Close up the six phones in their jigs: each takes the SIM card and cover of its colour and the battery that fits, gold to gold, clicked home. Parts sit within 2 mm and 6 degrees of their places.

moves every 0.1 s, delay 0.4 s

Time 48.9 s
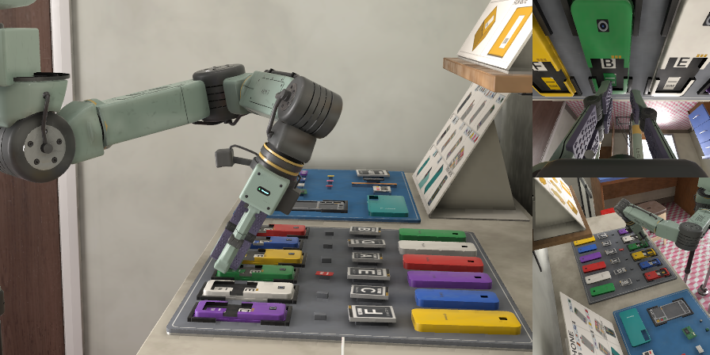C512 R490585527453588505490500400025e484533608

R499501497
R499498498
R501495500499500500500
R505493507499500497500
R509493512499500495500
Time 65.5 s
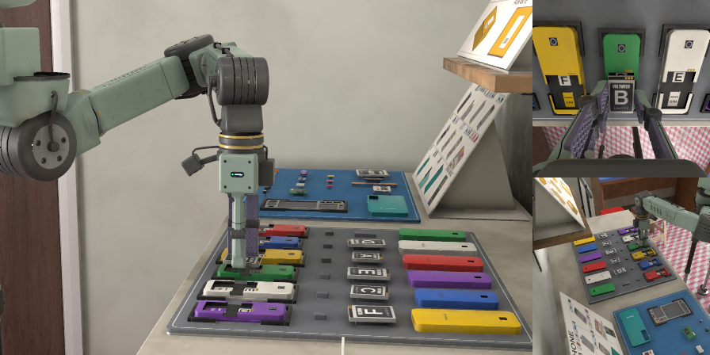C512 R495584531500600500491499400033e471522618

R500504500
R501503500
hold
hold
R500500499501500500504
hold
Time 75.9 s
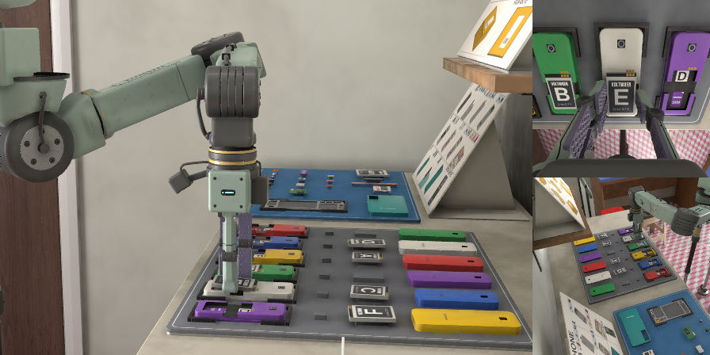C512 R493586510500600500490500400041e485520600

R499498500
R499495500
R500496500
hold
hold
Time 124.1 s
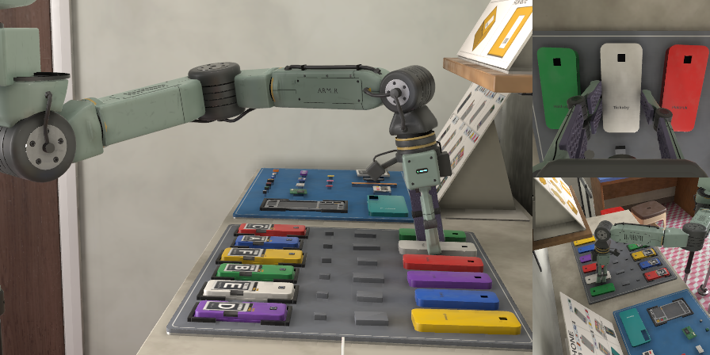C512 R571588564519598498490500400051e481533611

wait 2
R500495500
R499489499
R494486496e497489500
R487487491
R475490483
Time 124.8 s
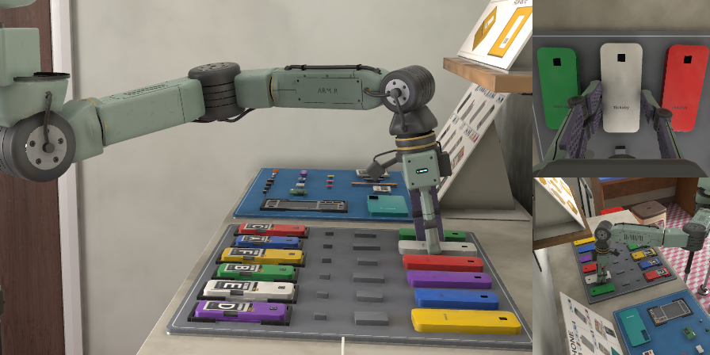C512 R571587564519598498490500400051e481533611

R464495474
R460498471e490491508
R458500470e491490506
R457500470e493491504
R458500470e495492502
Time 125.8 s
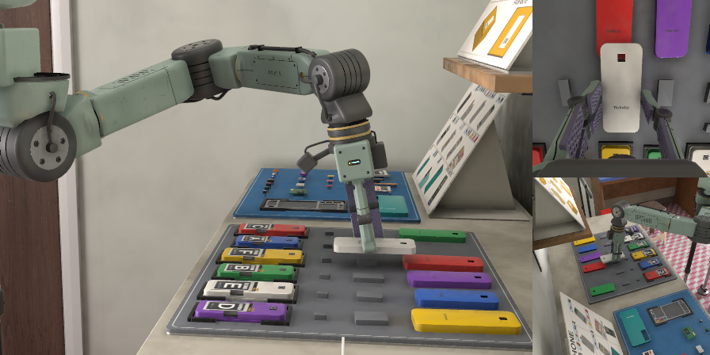C512 R538581541520598499490500400051e474522616

R458500469e512507490
R459500470e515508487
R459501470e514500483
R463500473e512493481
R468500477e510492482
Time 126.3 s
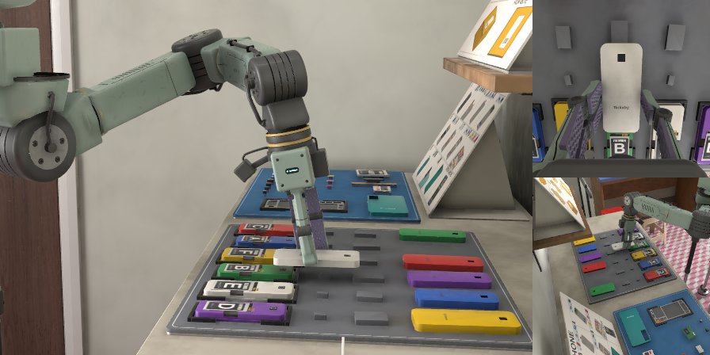C512 R515581524520598498490500400051e476520612

R478502484
R487504491
R494505496
R499505498
R500504499
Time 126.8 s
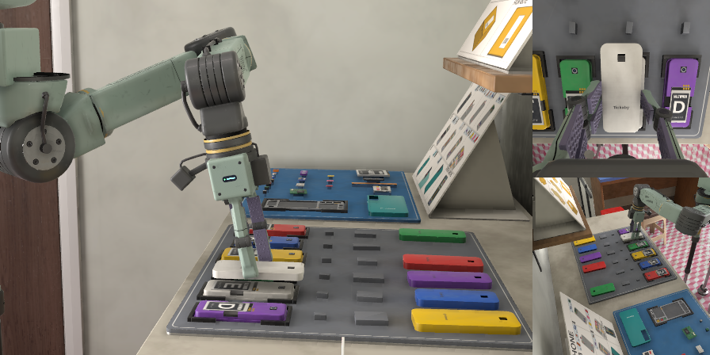C512 R497582511520598499490500400051e483518602

hold
hold
hold
R501502500
R501505500
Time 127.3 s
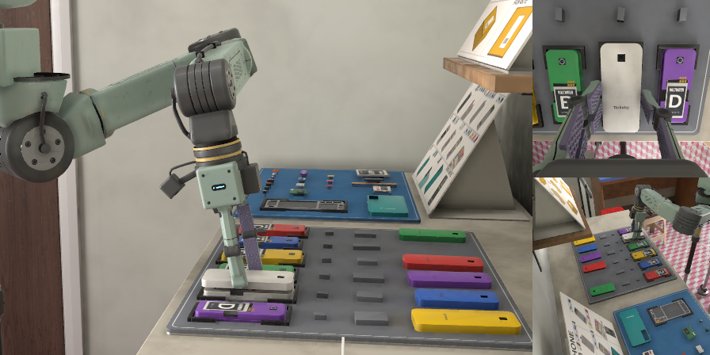C512 R496584510519598498490500400051e484519601

R501505500
R500504500
R500504500
R500505500
R500506500
R500508500500500501500
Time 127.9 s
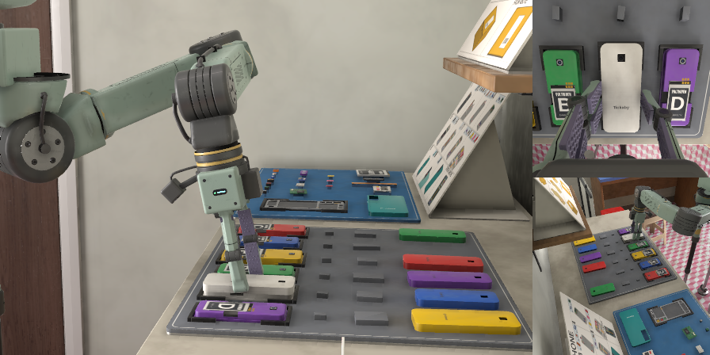C512 R496586510519598498490500400051e484520601

R500511501
R500513501500500502500
R500513501
hold
R500504500
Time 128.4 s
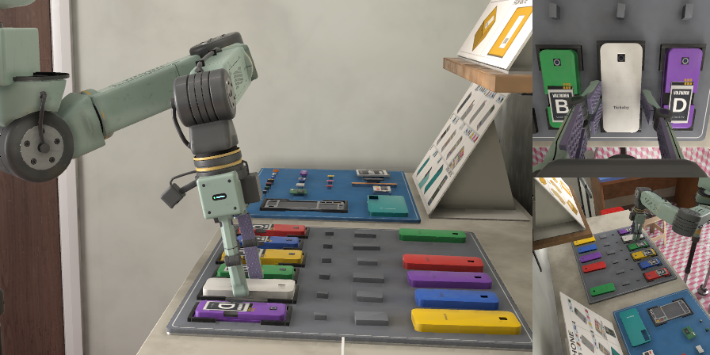C512 R496587510520598498490500400052e484521601

R499499500500500500510
R499498500500500500508
hold
hold
hold
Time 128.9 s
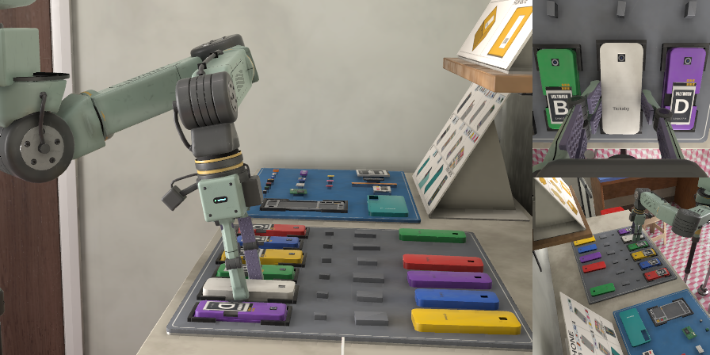C512 R496588510519598498490500400052e485521601

hold
R500492500e497493501
R501486500
R507486500
R516490498
R531495496
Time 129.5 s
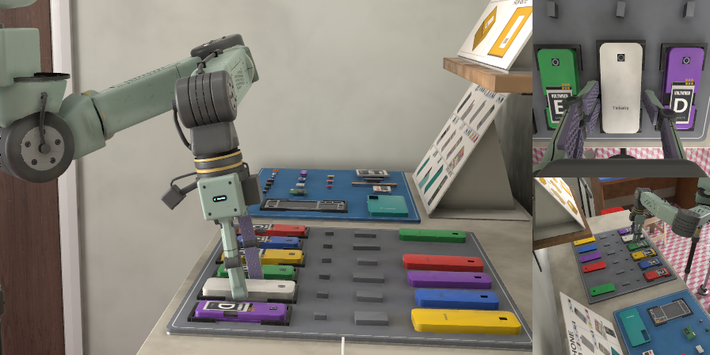C512 R496587510519598498490500401059e484520601

R543498495e507505493
R549500495e508505491
R550500495e509506488
R549501495e510507487
R550500495e510506485
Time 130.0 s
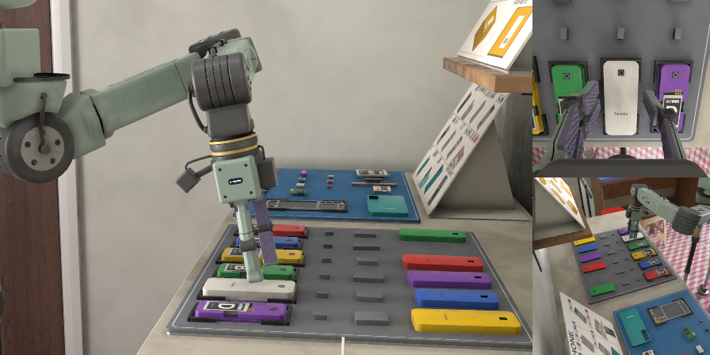C512 R506582509519598498490500400059e485520599

R551500495e511507482
R549501495e511508481
R549500494e511508479
R549500494e510507477
R546500495500501498500e510507476
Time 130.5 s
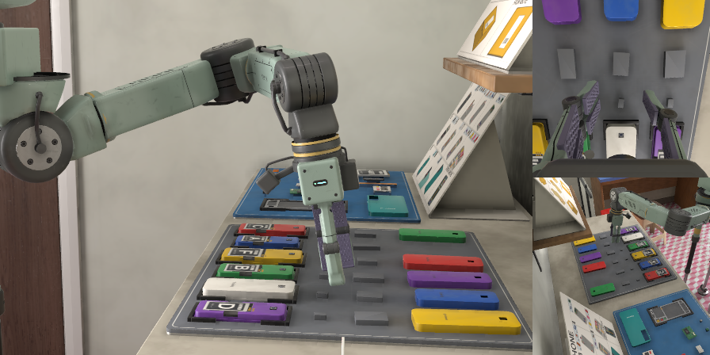C512 R533582506518598498490500400059e491524591

R540501496e508506478
R527503497
R516505498
R508504499
R503503500
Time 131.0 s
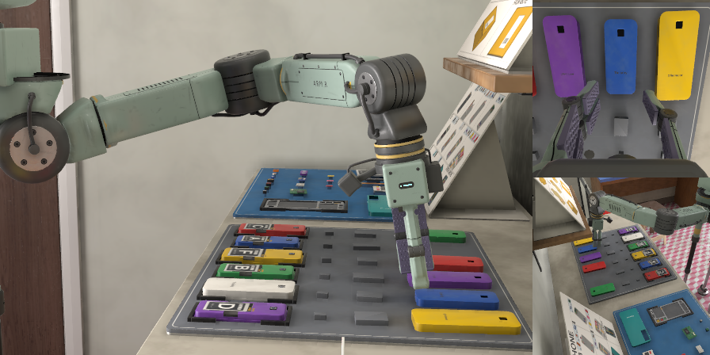C512 R559582504518598498489500401059e497528578

hold
hold
hold
R500504500500499500500
R500507500500499500492
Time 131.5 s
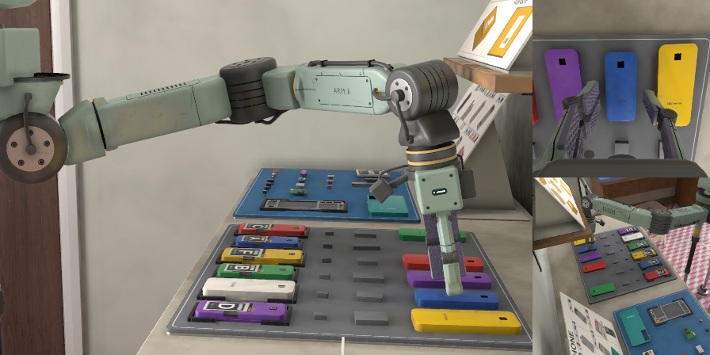C512 R565584503519598498489500401059e498529576

R500508500
R500507500
R500506500
R500504500
hold
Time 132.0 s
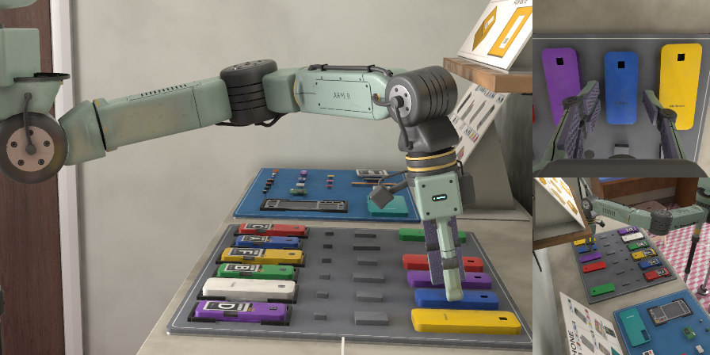C512 R565586503520598498490500400054e498531576

hold
R500500500500500500488
hold
hold
hold
hold
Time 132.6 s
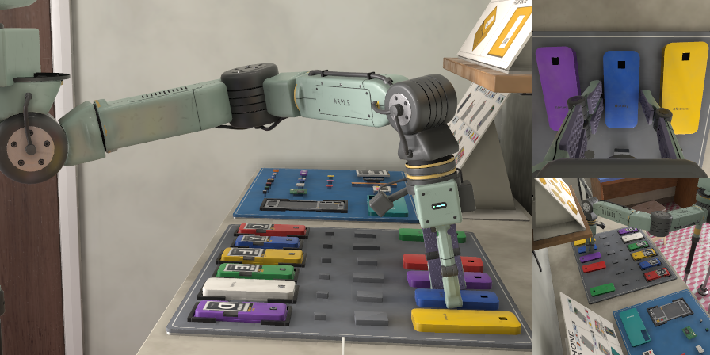C512 R565588503520598498490500400051e498532576

R500500500500500500493
R500500500500500500504
hold
hold
hold
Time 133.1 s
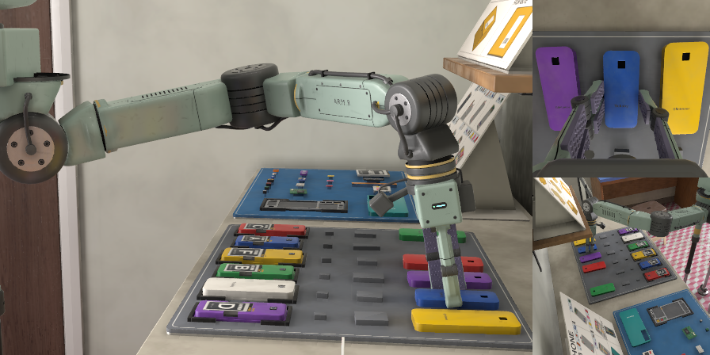C512 R565588503520598498490500400045e498532576

hold
R500495500
R499489501
R495486505
R489486512e494489514
R479491523e488489530
R470495533e483491542
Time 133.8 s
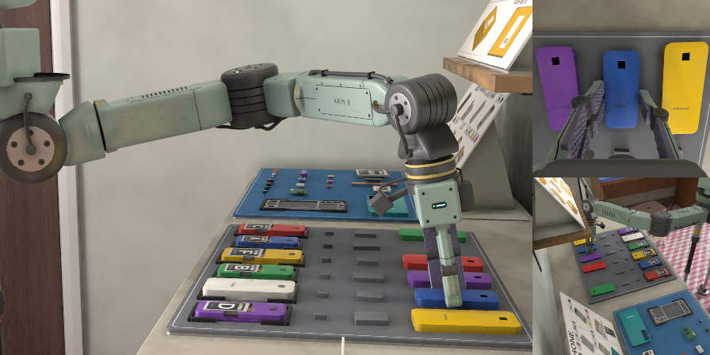C512 R565587503520598498490500400045e498531576

R466498538e480495546
R465500539e477496545
R465501538e475497542
R466501537e473498540
R466500537e471499538
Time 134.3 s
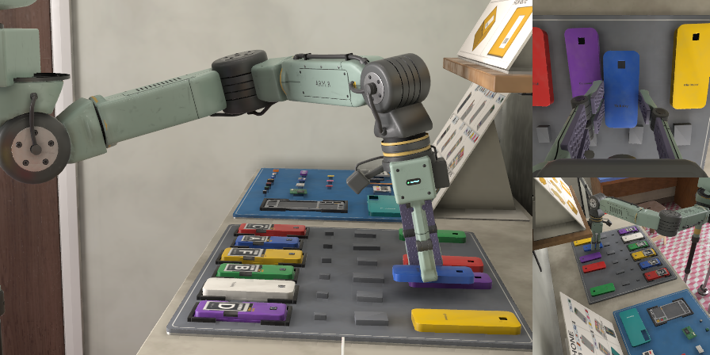C512 R555581515521598498490500400045e491526593

R466500538e468500538
R466500538e465500536
R465501539e461501536
R465501539e459503533
R465500538e457504531
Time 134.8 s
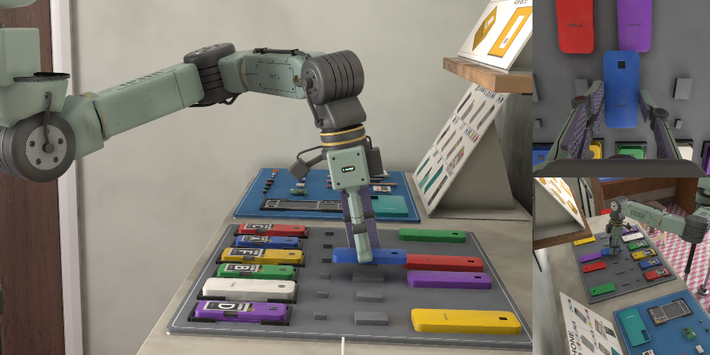C512 R536581535520598498490500401045e475525615

R466500538e455507529
R467500537e453507526
R469500534e454507522
R474500529e460506516
R482502520
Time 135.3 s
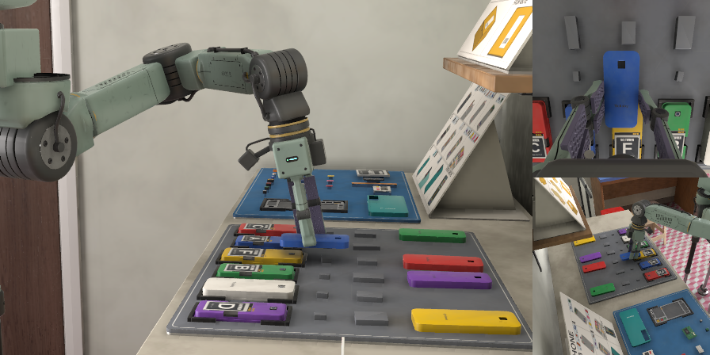C512 R517581555520598498490500400045e452527633

R488505513
R495506506
R499505502
R500503500
R500502500
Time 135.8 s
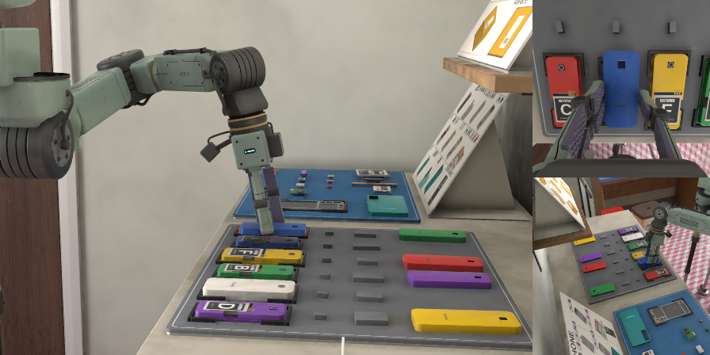C512 R503582570520598498490500401045e433530641

hold
hold
hold
R500502500
R499504500
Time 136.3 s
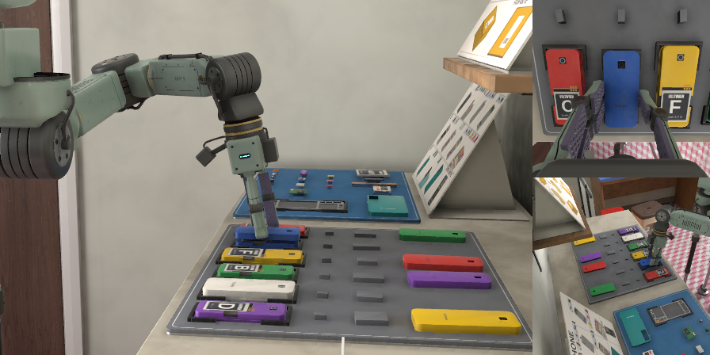C512 R502584571519598498490500400045e432531641

R499505500
R500504500
R500504500
R500505500
R500506500
R501508500500500501500
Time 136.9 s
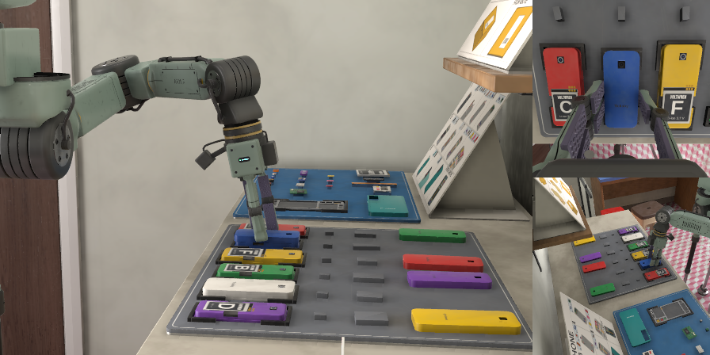C512 R502586571520598498490500400045e432532641

R501511500
R501513500500500502500
R501513500
R500510500
R500504500
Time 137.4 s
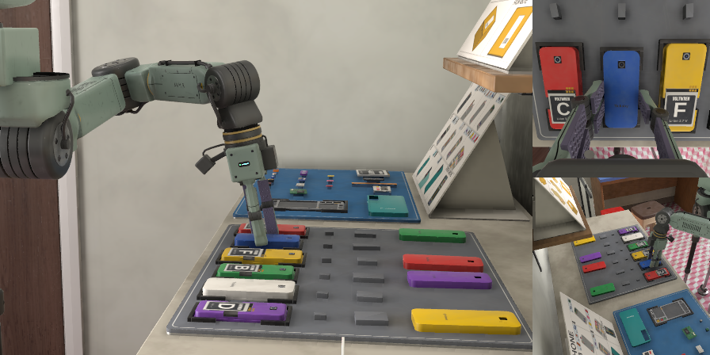C512 R502587571520598498490500400045e432533642

R500499500499499500510e497497500
R500498500499499499508
hold
hold
hold
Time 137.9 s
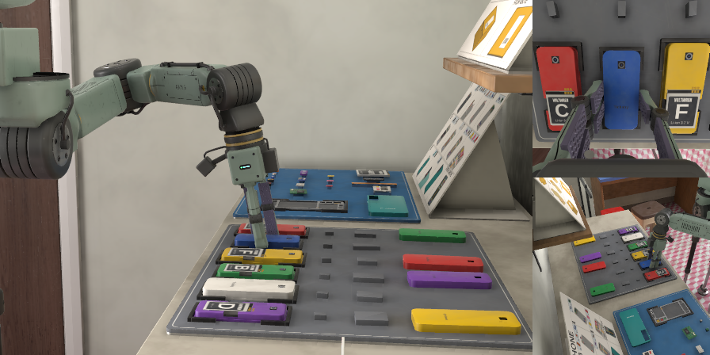C512 R502588571519598498490500400045e432533641

hold
R500492500
R501486499500500500510
R507486497
R515490494500501501500
R529495488
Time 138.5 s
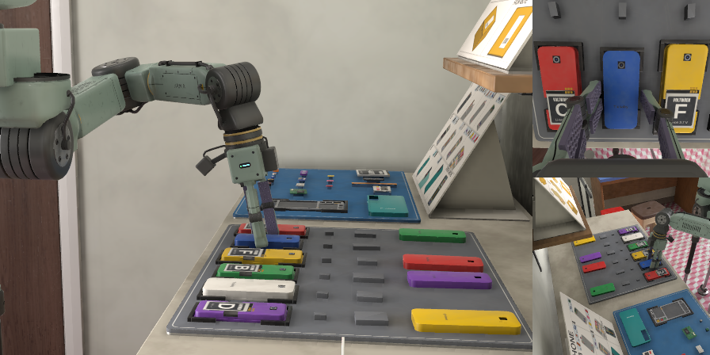C512 R502587571520598498491500400053e432532641

R541499482500501500500e542493483
R547500479500502499500e544494480
R549500480e545498477
R550500480500501499500e543501476
R550501480500501499500e541500473
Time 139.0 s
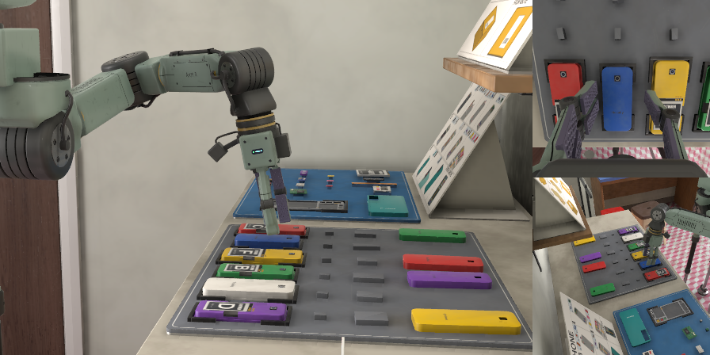C512 R512582567519598498490499401063e445529637

R548501480500502499500e537502473
R548500480e536502470
R548500480500501499500e534501468
R548500480500501499500
R544500482500501499500
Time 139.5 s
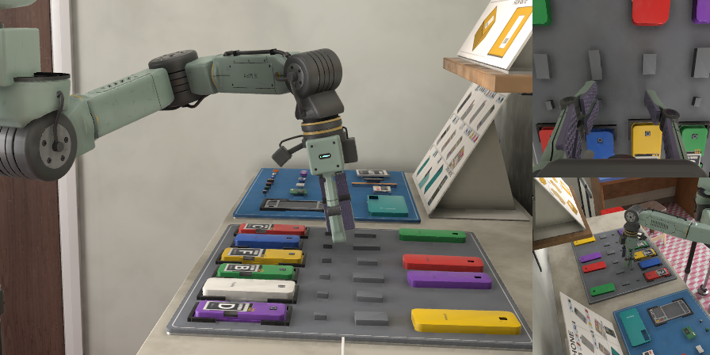C512 R538582557518598497487500401063e468529623

R537502485500501499500
R526503490
R516505494
R508505497
hold
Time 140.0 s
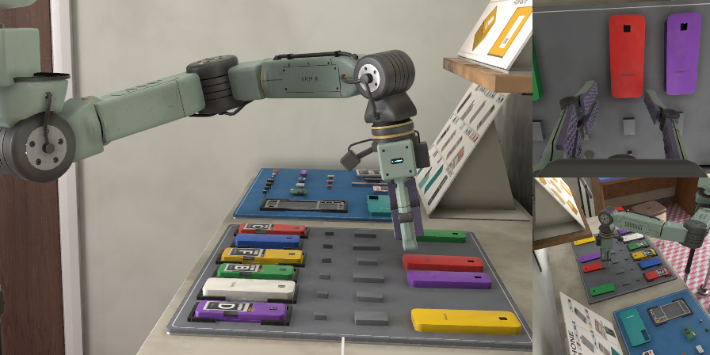C512 R563582546518598497485499401063e485531606

R500501501
hold
hold
hold
R500504500500499500500
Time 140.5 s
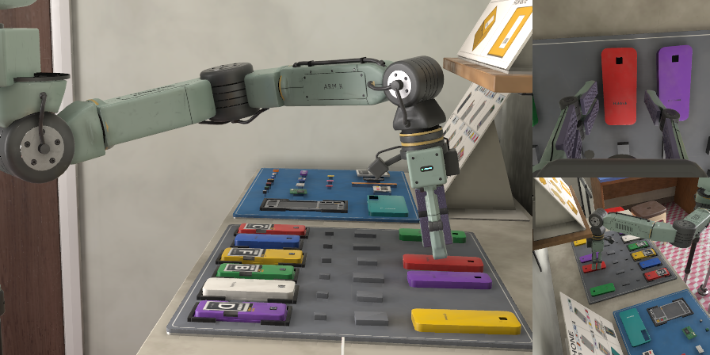C512 R569584544519598497485500401063e487532602

R500508501500498500493e500499500
R500509501
R500507500
R500506500
R500504500
hold
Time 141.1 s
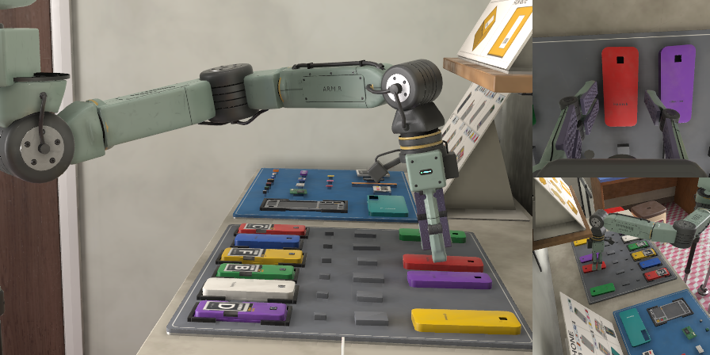C512 R569586544519598497486500401060e487532603

hold
R500500500500500500488
hold
hold
hold
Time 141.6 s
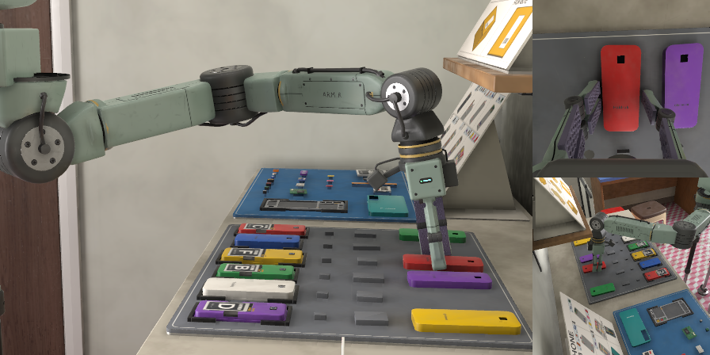C512 R569588544519598497486500401056e487534603

hold
R500500500500500500493
R500500500500500500504
hold
hold
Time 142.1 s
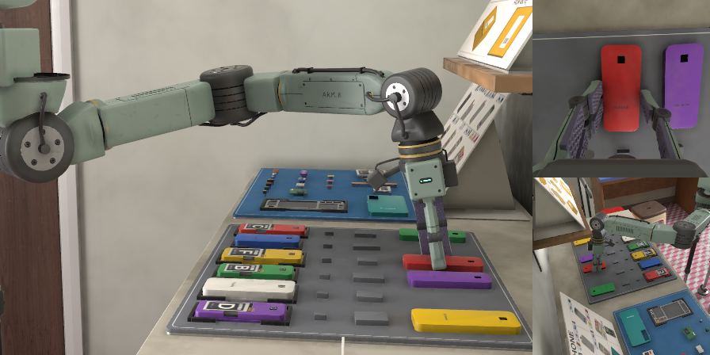C512 R569588544519598497486500401049e487534603

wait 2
R500495500
R499489501
R494486504
R488486510
R476491518500499500500
R465496526e473493533
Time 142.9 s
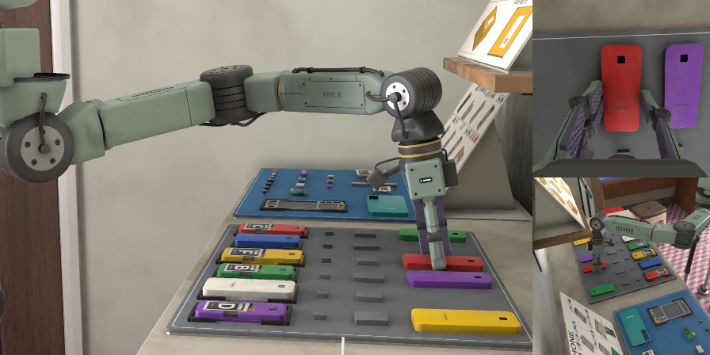C512 R569587544519598497486500401049e487533603

R460498530e467495537
R459499531e465497535
R460501530500499501500e464499532
R460500530e462499530
R459500530e461501527
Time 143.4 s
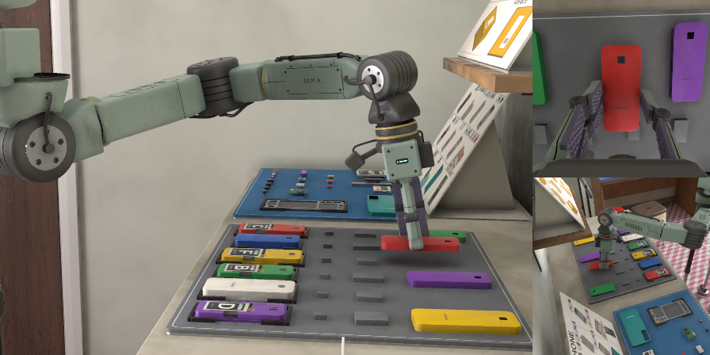C512 R557582553520598498487500401049e475529617

R459500530e459502525
R460501529e457502523
R460500529500499501500
R460501530
R459500530
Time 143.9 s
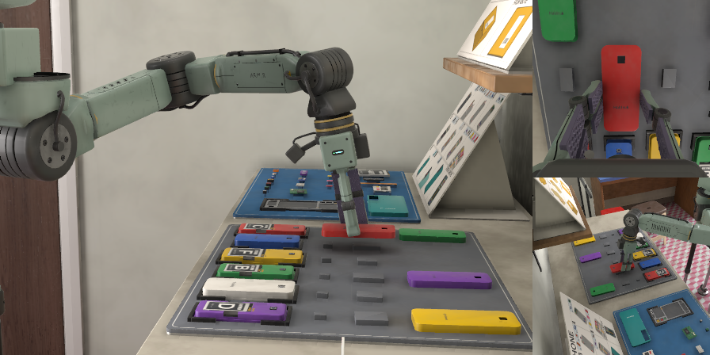C512 R534581570520598498488500401049e453530633

R463500527e454504512
R470501523500499501500
R478503517
R487504510
R495505504
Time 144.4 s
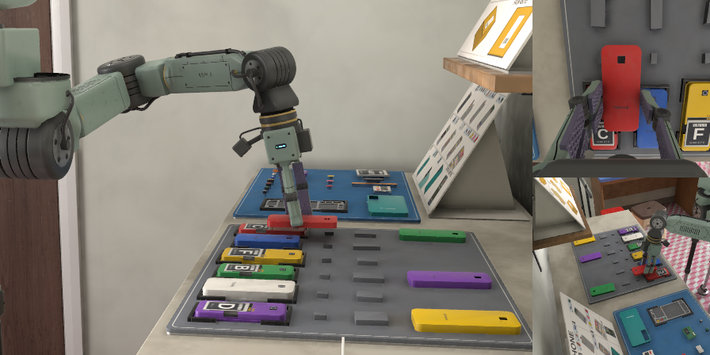C512 R513581585520598498489500401049e427532642

R498505501
R500504500
hold
R500501500
hold
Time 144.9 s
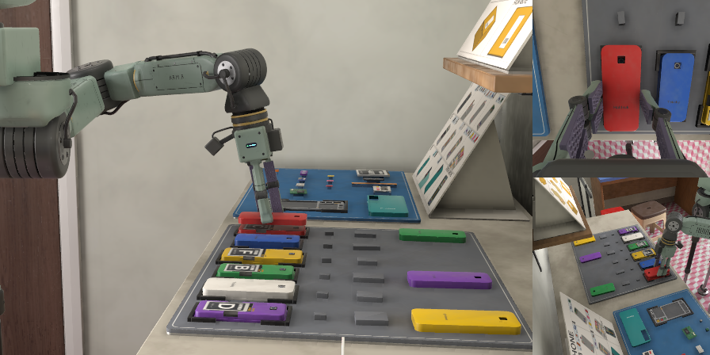C512 R504583591519598498490500400049e418535644

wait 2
R500502500
R500504500
R500505500
R500504500
R500504500
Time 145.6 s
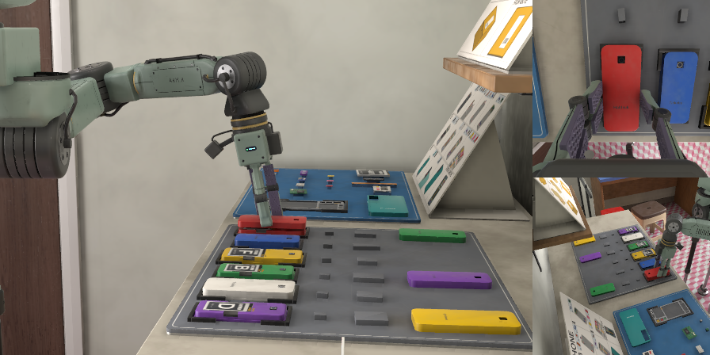C512 R504584592519598498490500400049e418535644

R500504500
R500506500
R500508500500500501500
R500511500500500502500
R500513500
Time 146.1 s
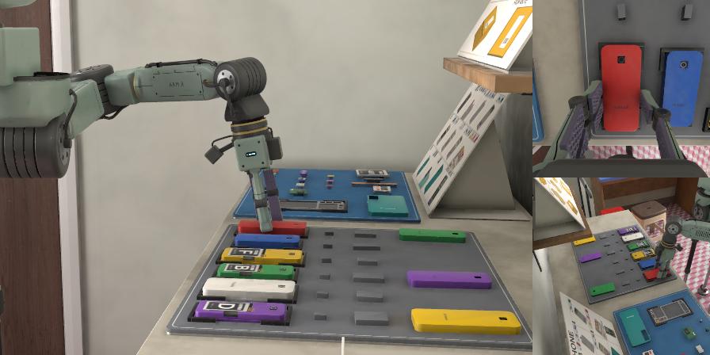C512 R504587591519598498490500400049e418537644

R500513500
R500511500
R500504500e500498500
R499499500500500500510e498495499
R499498500500500500508
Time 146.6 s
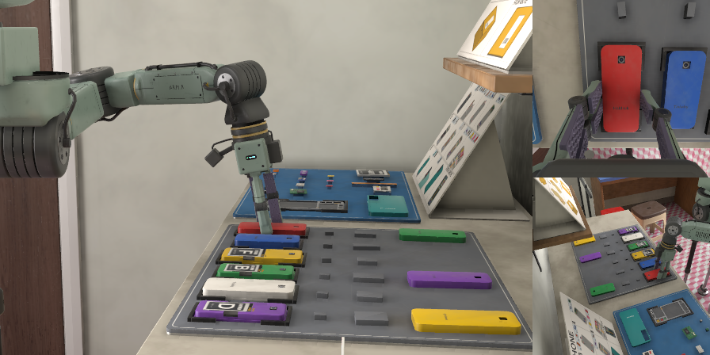C512 R504588592519598498490500400050e419537644

hold
hold
hold
hold
R500492500
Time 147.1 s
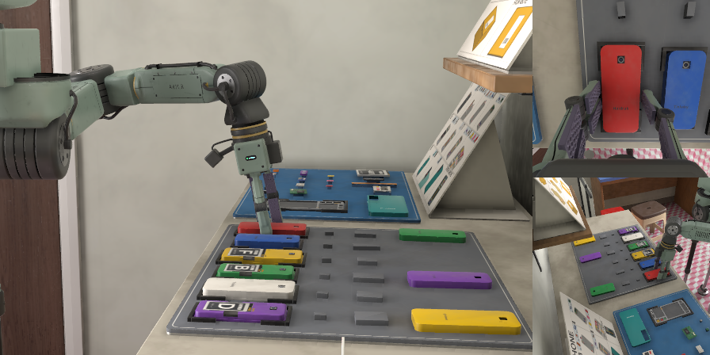C512 R504588591519598498490500400057e418536644

R501486500500500500505
R507486499
R516490498
R531495497500501500500
R543498496500502500500e540496492
R548500495e543495489
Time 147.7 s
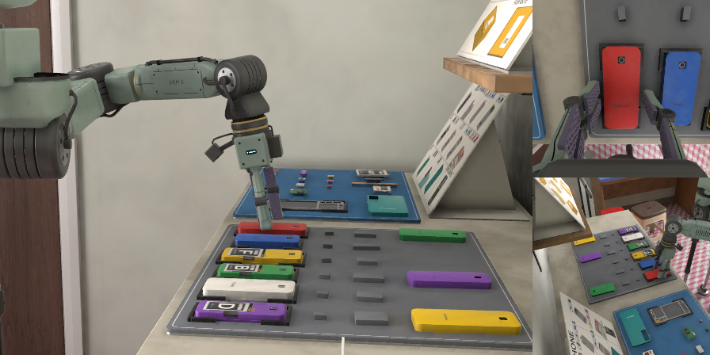C512 R504584592519598498490500400060e420534644

R550500494500501500500e543496487
R549501494500502499500e542500485
R550500495e541501483
R550500495500501499500e540501481
R551500494500501499500e540501478
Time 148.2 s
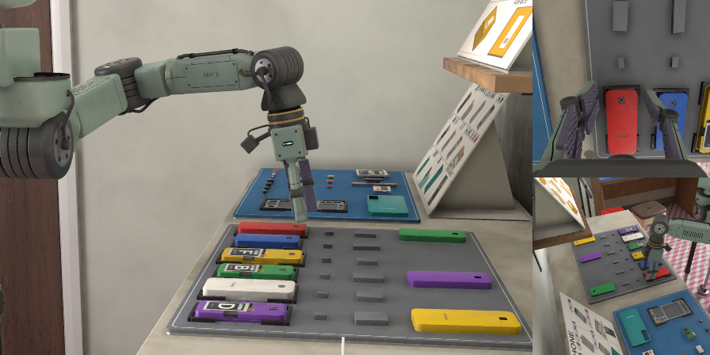C512 R525582590518598497488500401062e441532639

R550501495501501499500e538502476
R550500495501502499500e538501473
R545500495
R539501496500501498500
R528503498
